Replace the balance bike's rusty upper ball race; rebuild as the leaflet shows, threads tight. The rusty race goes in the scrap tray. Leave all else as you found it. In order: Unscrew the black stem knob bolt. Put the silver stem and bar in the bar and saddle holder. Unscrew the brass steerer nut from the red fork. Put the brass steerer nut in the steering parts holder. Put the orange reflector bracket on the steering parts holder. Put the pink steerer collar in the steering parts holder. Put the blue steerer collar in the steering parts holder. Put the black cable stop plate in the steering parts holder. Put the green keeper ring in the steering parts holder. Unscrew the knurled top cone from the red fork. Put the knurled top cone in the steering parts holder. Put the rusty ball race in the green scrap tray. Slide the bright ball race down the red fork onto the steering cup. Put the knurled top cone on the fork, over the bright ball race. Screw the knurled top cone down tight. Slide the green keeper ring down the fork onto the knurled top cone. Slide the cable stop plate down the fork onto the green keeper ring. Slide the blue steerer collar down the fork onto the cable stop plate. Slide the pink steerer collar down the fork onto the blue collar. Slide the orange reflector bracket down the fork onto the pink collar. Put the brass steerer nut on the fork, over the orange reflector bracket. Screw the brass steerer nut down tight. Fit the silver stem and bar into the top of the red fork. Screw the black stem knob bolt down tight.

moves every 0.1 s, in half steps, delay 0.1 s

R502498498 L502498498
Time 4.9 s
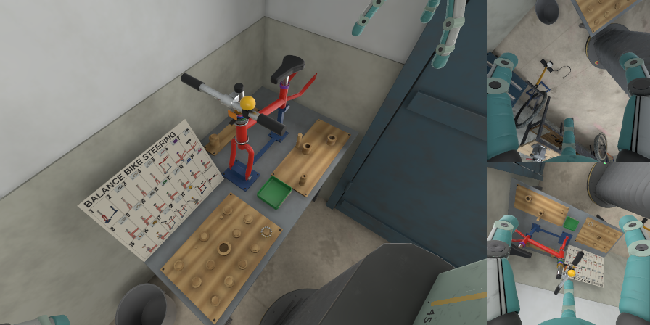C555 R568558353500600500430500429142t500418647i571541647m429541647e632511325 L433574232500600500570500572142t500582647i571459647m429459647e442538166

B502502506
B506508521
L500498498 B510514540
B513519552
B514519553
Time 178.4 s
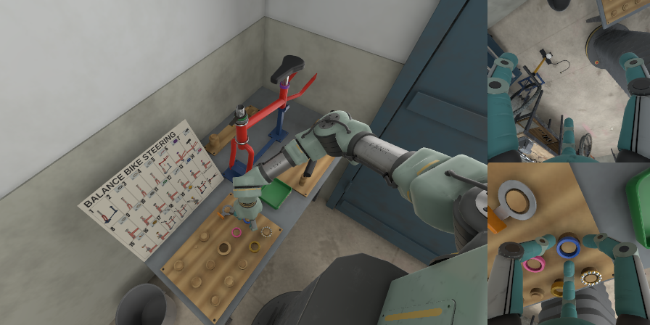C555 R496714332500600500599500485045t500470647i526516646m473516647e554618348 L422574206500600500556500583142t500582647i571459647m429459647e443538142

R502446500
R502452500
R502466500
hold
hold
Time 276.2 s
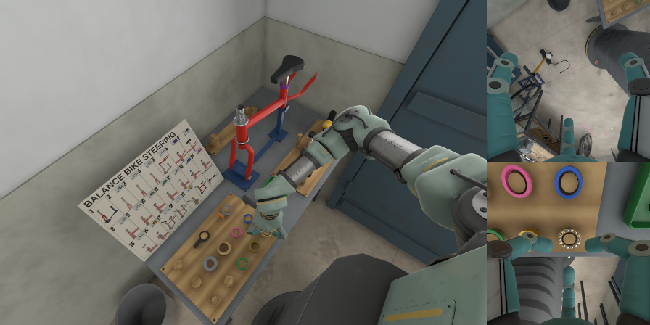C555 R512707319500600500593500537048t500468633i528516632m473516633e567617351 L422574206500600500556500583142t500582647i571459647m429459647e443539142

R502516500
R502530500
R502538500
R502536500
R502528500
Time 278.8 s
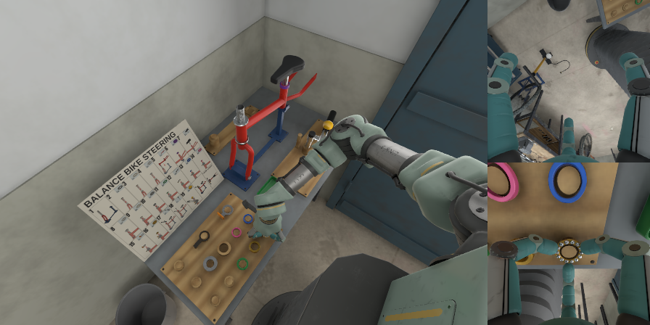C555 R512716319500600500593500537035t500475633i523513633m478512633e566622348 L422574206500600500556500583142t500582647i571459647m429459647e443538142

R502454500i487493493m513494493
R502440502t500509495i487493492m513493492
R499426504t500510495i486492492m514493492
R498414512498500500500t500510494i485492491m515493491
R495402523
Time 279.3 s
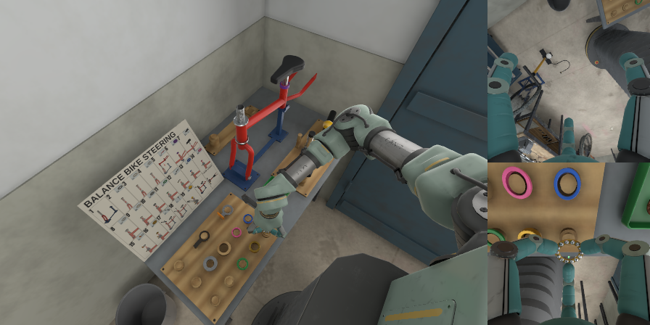C555 R512704320500600500593500537035t500475633i523513633m478512633e567617351 L422574206500600500556500583142t500582647i571459647m429459647e443538142

R490392534t500511494i484491490m516492490e506430529
R489382540e504422530
R488376544t500512493i482490489m517491489
R488376546t500513492i482490488m518491488
R488374546
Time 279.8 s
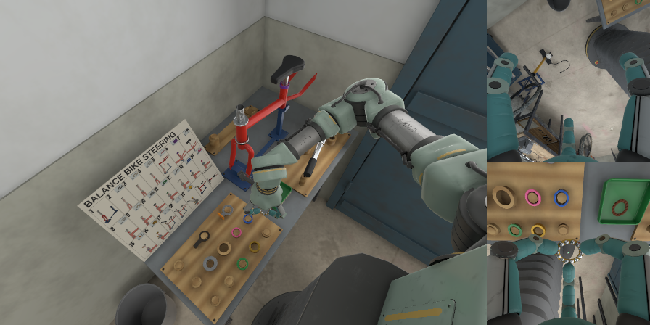C555 R509681328500600500593500537035t500475633i523513633m478513633e569602358 L422574206500600500556500583142t500582647i571459647m429459647e443539142

R488376546t500514492i481489487m519490487
R488374546i480489486m520489486
R488376546
R488376548t500515491i479488485m521489485
R487378550
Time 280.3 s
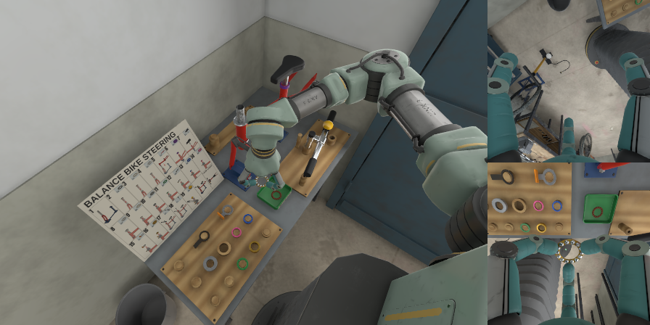C555 R506654338500600499593500537035t500475633i523513633m478512633e572586361 L423574206500600500556500583142t500582647i571459647m429459647e443539142

R485380554
R482384561
R479392571
R477402582
R473418597
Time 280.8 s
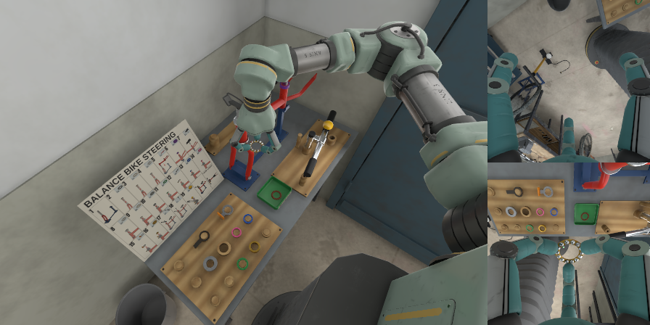C555 R503631350500600499593500537035t500475633i523513633m478513633e573572362 L423574206500600500556500583142t500582647i571459647m429459647e443539142

R470436607
R465456616
R465474618
R468490609
R474504592
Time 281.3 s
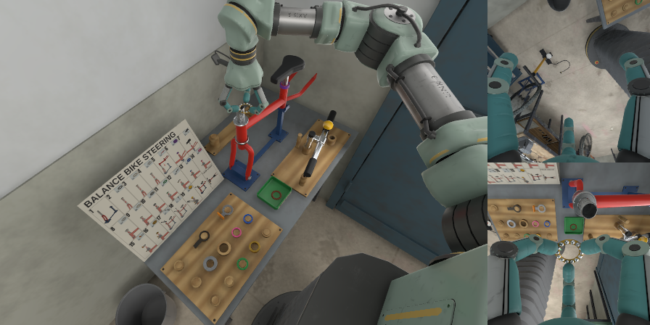C555 R495618373500600498593500537035t500475633i523513633m478513633e565564360 L423574206500600500556500583142t500582647i571459647m429459647e443539142

R484522563
R493538535
R498544514
R501538504
R502522500
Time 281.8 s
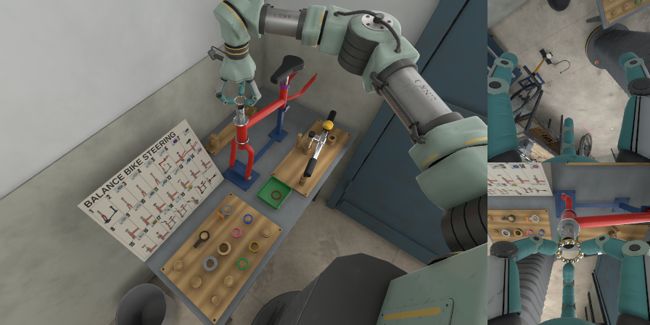C555 R491624387500600499593500537035t500475633i523513633m478513633e557566359 L423574206500600500556500583142t500582647i571459647m429459647e443539142

R502510498
hold
hold
hold
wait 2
R504496497
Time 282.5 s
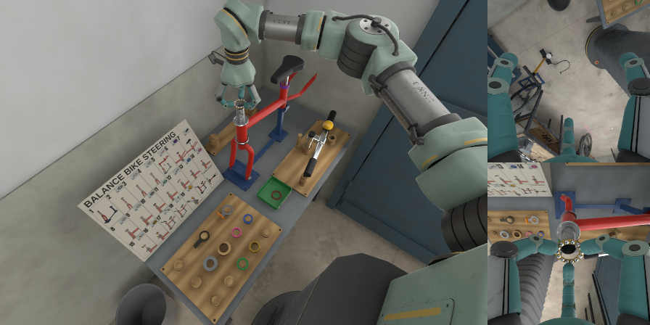C555 R491627387500600499593500537035t500475633i523513633m478513633e557568359 L423574206500600500556500583142t500582647i571459647m429459647e443539142

R503496496
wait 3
R504498497m521490486
R504502497
R504508497502500500500
R501510496
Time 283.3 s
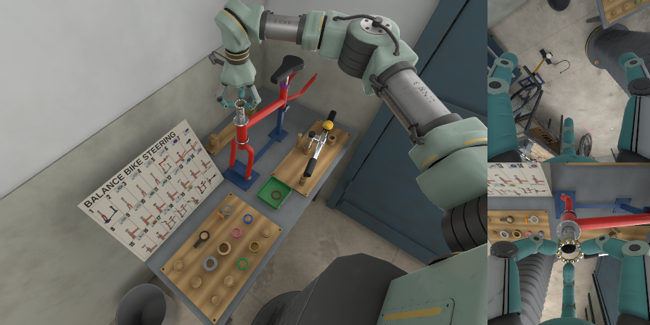C555 R492627386500600499593500537035t500475633i523513633m478513633e557568359 L423574206500600500556500583142t500582647i571459647m429459647e443539142

R502512498
R502510498
R502512498
R502510498
R504512497
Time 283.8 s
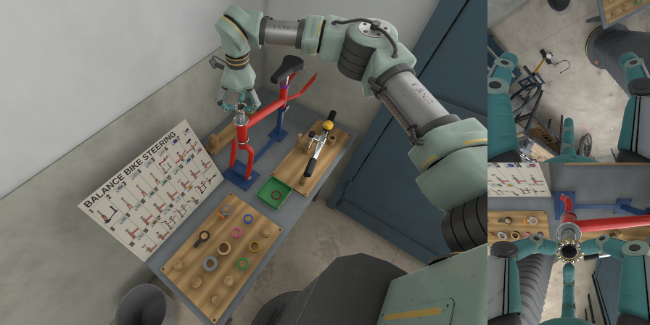C555 R491630386500600500593500537035t500475633i523513633m478513633e557569360 L423574206500600500556500583142t500582647i571459647m429459647e443539142

R504510497
R504512497
R502510500
R502512500
R502510500
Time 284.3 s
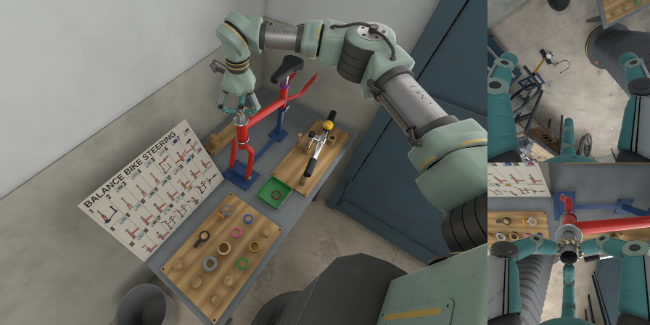C555 R491633386500600500593500537035t500475633i523513633m478513633e558571360 L423574206500600500556500583142t500582647i571459647m429459647e443539142

R504512497
R504510497
R504512497
R502510498
R502512498
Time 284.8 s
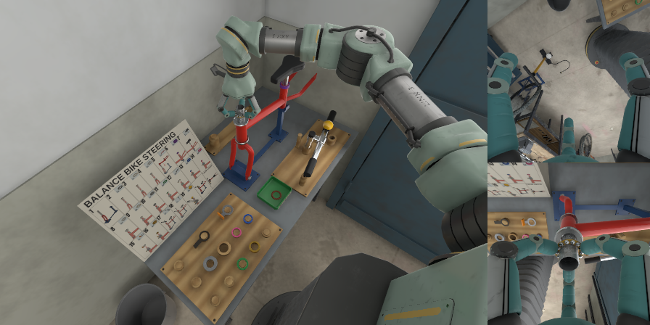C555 R492636386500600500593500537035t500475633i523513633m478513633e558573360 L422574206500600500556500583142t500582647i571459647m429459647e443539142

R502510498
R504512497
R504510497
R504512497
R502512500
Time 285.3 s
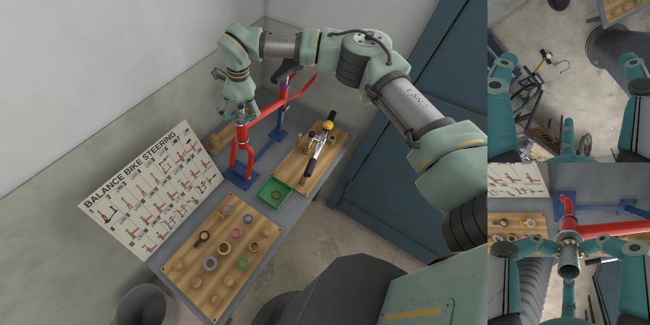C555 R492639386500600500593500537035t500475633i523513633m478513633e557574360 L423574206500600500556500583142t500582647i571459647m429459647e443539142

R502512500i478489484
R502510500
R504510497
R504510497
R504510497
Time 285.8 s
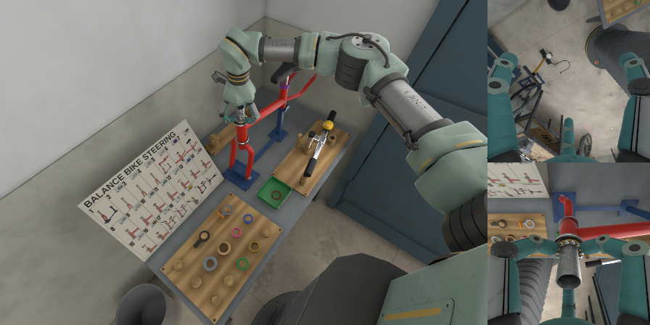C555 R491642386500600500593500537035t500475633i523513633m478513633e557576360 L423574206500600500556500583142t500582647i571459647m429459647e443539142

R502508500
hold
R504498497
R504498499
hold
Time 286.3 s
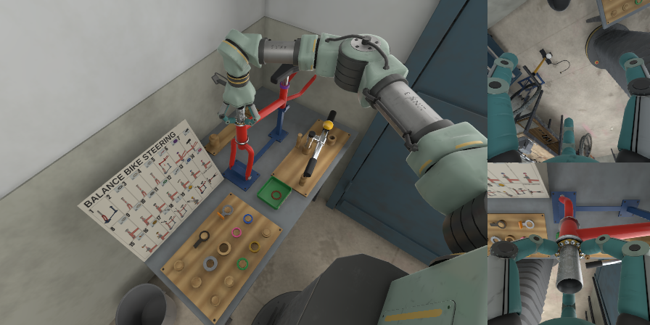C555 R491643386500600500593500537035t500475633i523513632m478513633e557577360 L423574205500600500556500583142t500582647i571459647m429459647e443539142

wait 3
Rt500512493i482490488m518492490
Rt500505498i492496497m507497497
Rt500499500i501500500m499500500
Rt500498500i502501500m498501500
Rt500496500i503502500m497502500
Rt500495500i504503500m496503500
Rt500494500i504503500m495503500
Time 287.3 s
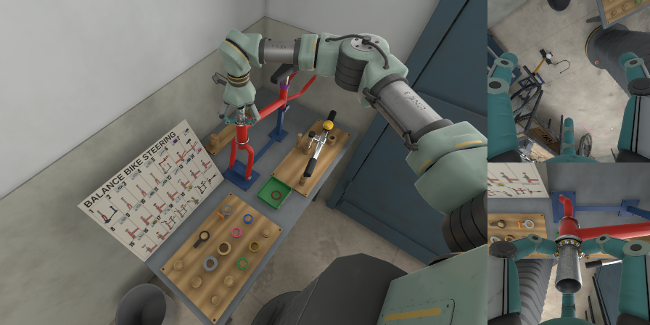C555 R492643386500600500593500537038t500473633i524513633m477513633e557577360 L423574206500600500556500583142t500582647i571459647m429459647e443539142

Rt500496500
R502494498t500498500m498501500
R502484498
R502472498
R502452498
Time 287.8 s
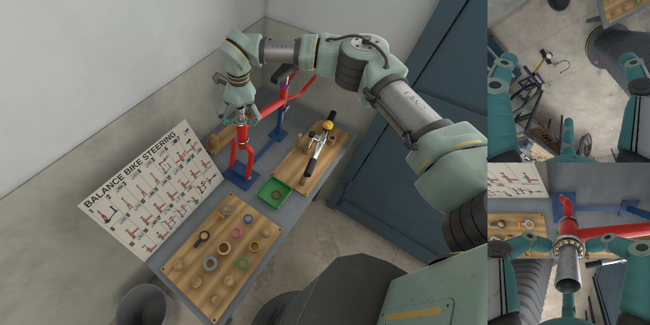C555 R492643386500600500593500537048t500468633i528516633m472516633e557576360 L423574206500600500556500583142t500582647i571459647m429459647e443539142

R502436498
R502424498
R502420498
R501420496
R501424492
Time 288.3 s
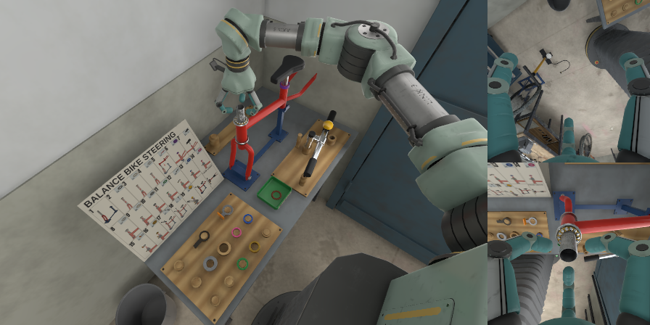C555 R492630386500600500593500537048t500468633i528516633m472516633e558569360 L423574206500600500556500583142t500582647i571459647m429459647e443539142

R497438476
R490454459
R482478430
R475498406
R471516387
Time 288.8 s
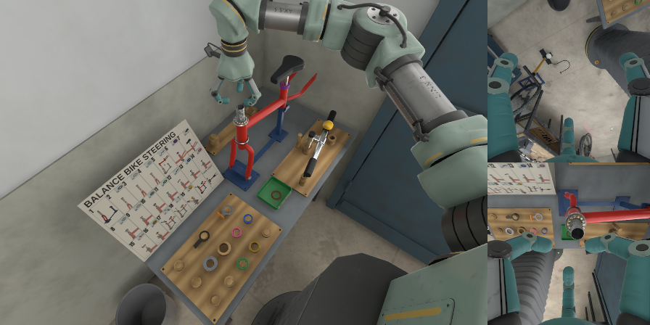C555 R490618382500600500593500537048t500468633i528516633m472516633e558563359 L423574206500600500556500583142t500582647i571459647m429459647e443539142

R468528381
R468542379
R468552383
R471562389
R472570395
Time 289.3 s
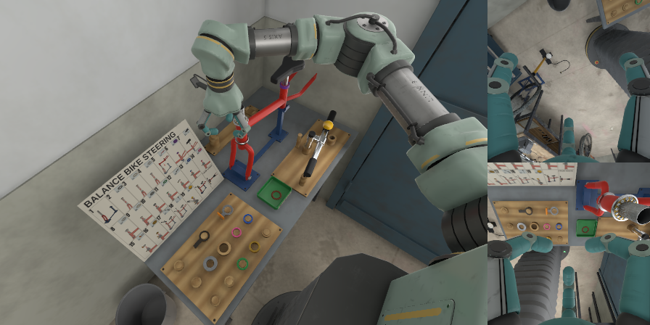C555 R483625356501600501593499537048t500468633i528516633m472516633e553567358 L422574206500600500556500583142t500582647i571459647m429459647e443539142

R474580401
R475588406
R478594414
R479598420
R481602422e456582472
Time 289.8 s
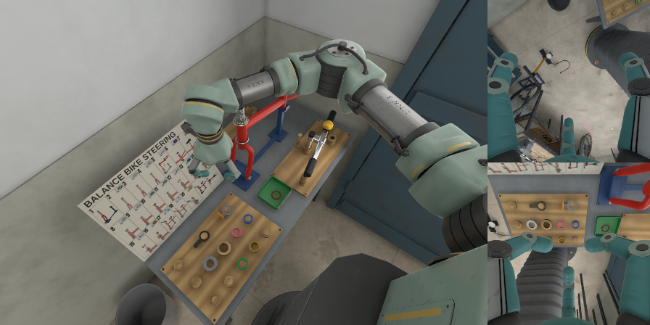C555 R476643334501600500593499537048t500468633i528516633m472516633e543578355 L422574206500600500556500583142t500582647i571459647m429459647e443539142

R482604424e457586467
R482604424e454582462
R480604426
R480604424
R482604424
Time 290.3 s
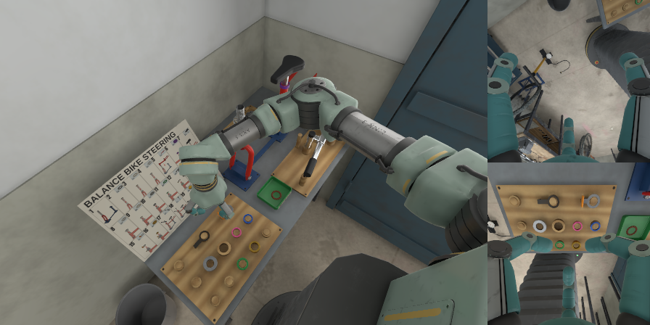C555 R471666318501600500593499537048t500468633i528516633m472516633e534595348 L422574206500600500556500583142t500582647i571459647m429459647e443539142

R482604424
R482602426
R482602428
R482598430500502502500
R486588441
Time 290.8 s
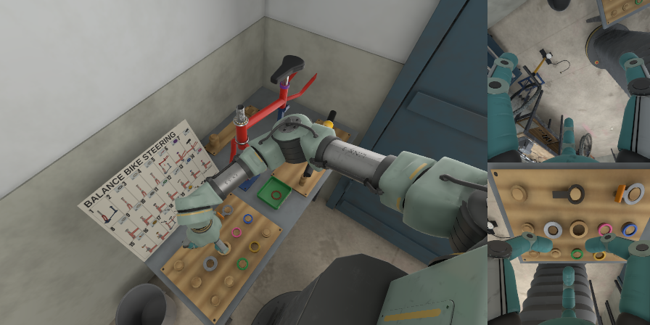C555 R467689302501600500593499537048t500468633i528516633m472516633e525611336 L422574205500600500556500583142t500582647i571459647m429459647e443539142

R490574455
R497556476
R501542490
R504524497
hold
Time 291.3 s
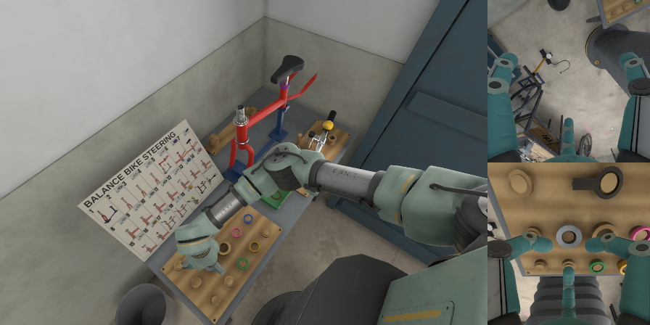C555 R464705292500600500593499536048t500468633i528516633m472516633e521621326 L422574205500600500556500583142t500582647i571459647m429459647e443538142

hold
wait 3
R502496502
R503496504
hold
hold
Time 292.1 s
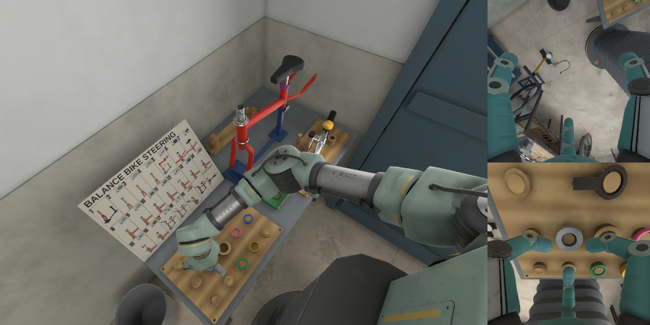C555 R464706293500600500593500536048t500468633i528516633m472516633e522622325 L422574205500600500556500583142t500582647i571459647m429459647e443538142

hold
R502506500
R502518500
R502534500
R502542500
R502540500
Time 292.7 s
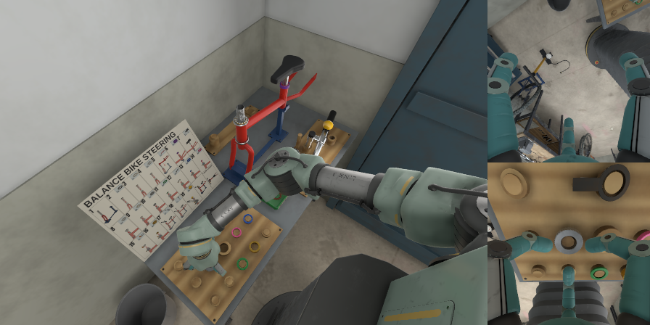C555 R464709293500600500593500536048t500468633i528516633m472516633e522624324 L422574205500600500556500583142t500582647i571459647m429459647e443538142

R504532499
R502520502
R502514500
R502508500498500500500
hold
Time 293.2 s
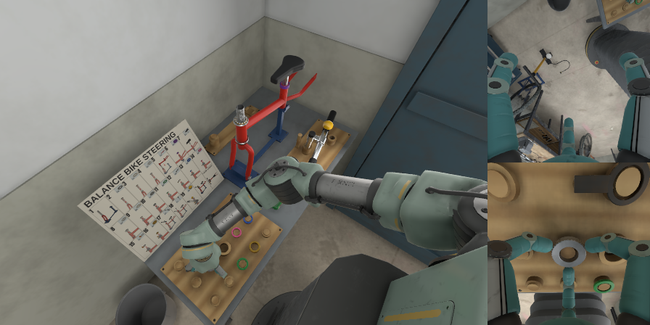C555 R464716293500600500593500536048t500468633i528516633m472516633e522628320 L422574205500600500556500583142t500582647i571459647m429459647e443538142

hold
Rt500504500i496498500m503498500
Rt500505500i495497500m504498500
Rm504498500
Rt500503500i496497500m505497500
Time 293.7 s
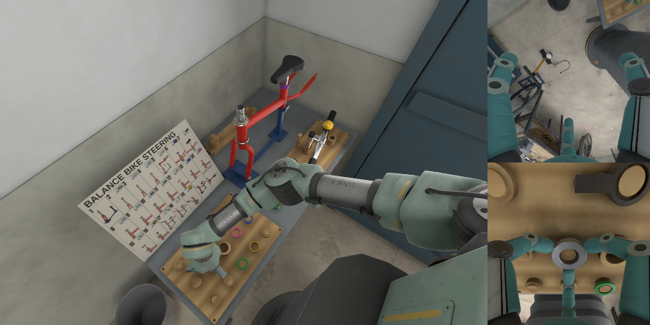C555 R464717293500600499593500536044t500470633i526515633m474515633e522628320 L422574205500600500556500583142t500582647i571459647m429459647e443538142

Rt500507497i493496496m508496496
Rt500513494i486492491m515492491
Rt500515492i483490488m517490488
Rt500512494i486492492m514492492
Ri487492493
Rm514492492
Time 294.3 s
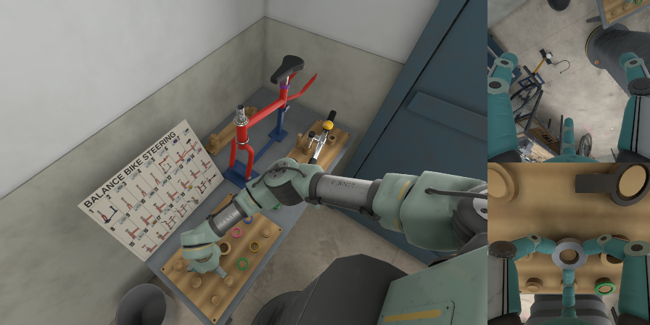C555 R464717293500600499593500536039t500473633i524514632m476514633e522628320 L422574205500600500556500583142t500582647i571459647m429459647e443538142

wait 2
R504488501
R504478501
R502460502
R502448500
R502434502500498500500
R505426509500494500500
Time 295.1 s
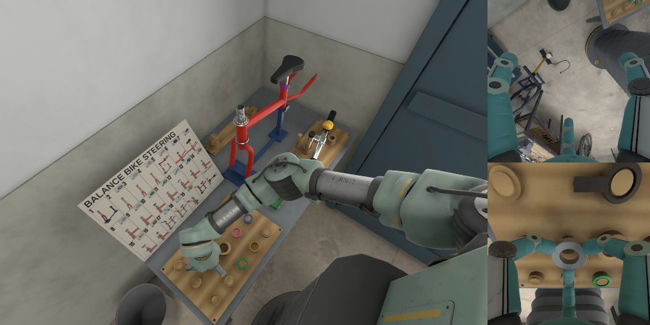C555 R464712293500600500593500536039t500473633i524514632m476514633e522625323 L422574206500600500556500583142t500582647i571459647m429459647e443538142

R509416525500486500500e506454544
R516408540500476500500
R520398558500466500500t500514492i485491491m516491489
R523392569500460500500t500515491i483490490m518489488
R525388577500456500500t500517490i481489488m520488486
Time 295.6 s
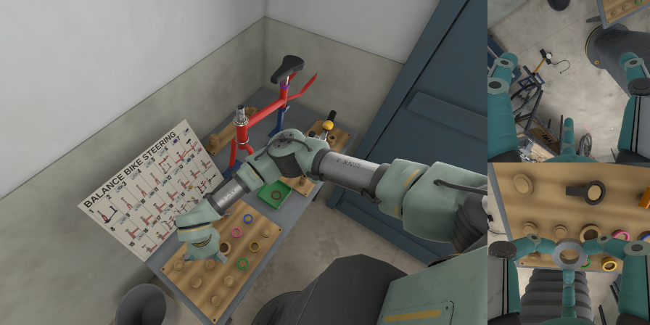C555 R466694299500600500588500547039t500473633i524514632m476514633e524614333 L422574205500600500556500583142t500582647i571459647m429459647e443539142

R525386577500456500500
R525386577500454500500
R525386577500454498500
R527388577500454498500
R525386577500456498500
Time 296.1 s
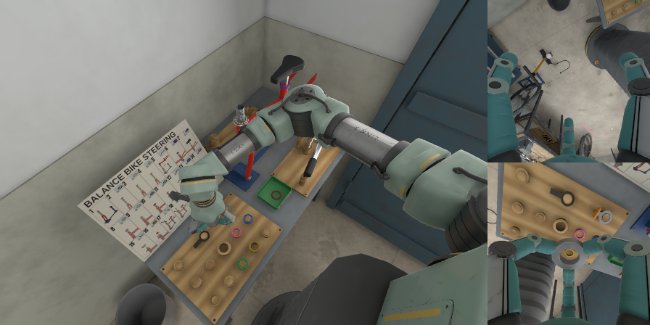C555 R470670316500600500567500574039t500473633i524514632m476514632e532594347 L422574206500600500556500583142t500582647i571459647m429459647e443539142

R527386577500456500500
R525386579500454500500
R527390579500454500500
R527392581500454500500
R528394585500454500500
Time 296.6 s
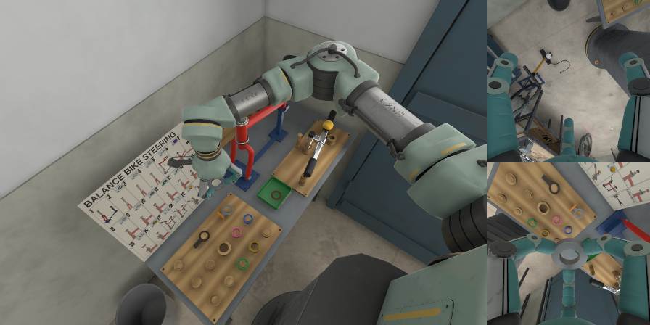C555 R475646333500600500539500592039t500473633i524514632m476514632e542575355 L422574206500600500556500583142t500582647i571459647m429459647e443539142

R528400589500452500500
R529408595500452500500
R532418601500452500500
R535432606502452500500
R536446614502452500500
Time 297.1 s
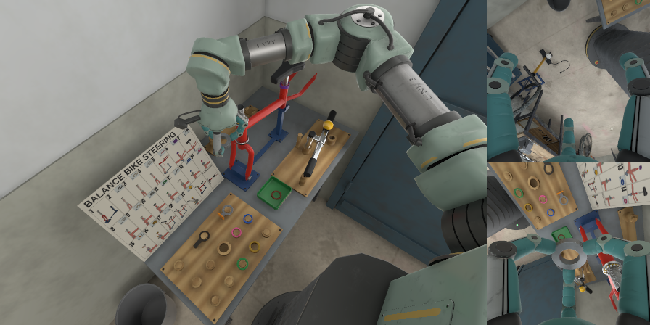C555 R481626352500600499505501600039t500473633i524514632m476514632e552561357 L422574206500600500556500583142t500582647i571459647m429459647e443539142

R538464620502452500500
R539476624500454500500
R537490612500460500500
R531502593502466500500
R520522562502476500500
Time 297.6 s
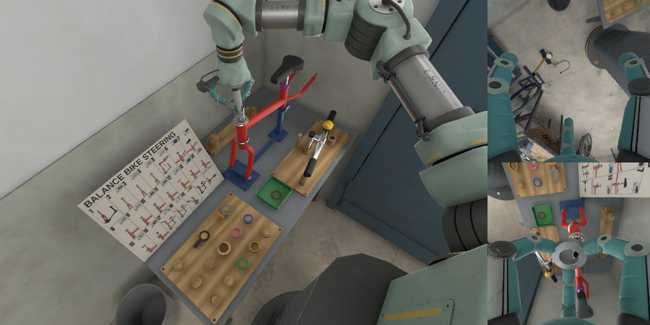C555 R489618378500600499471501596039t500473633i524514632m476514632e557556357 L423574206500600500556500583142t500582647i571459647m429459647e443539142

R513538537502486500500
R506544515
R504538503
R502524498t500517489i481489489
hold
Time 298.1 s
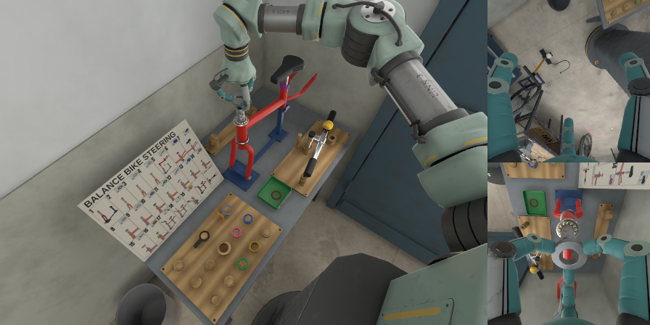C555 R491625387500600499461501592039t500473633i524514632m476514632e556561358 L422574206500600500556500583142t500582647i571459647m429459647e443539142

hold
hold
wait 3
R503498496
hold
hold
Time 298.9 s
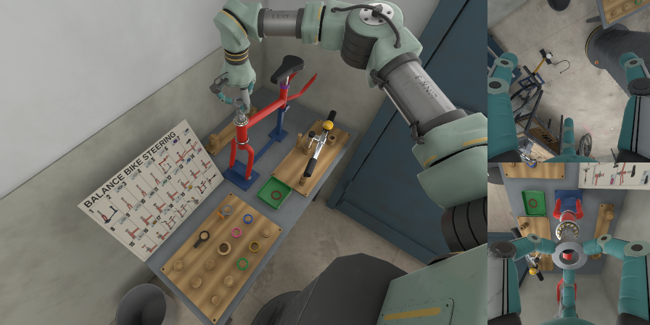C555 R491627387500600500461500592039t500473633i524514632m476514632e556562358 L422574206500600500556500583142t500582647i571459647m429459647e443539142

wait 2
R504500497
R504506497
R503510496
R503512496
R504510497
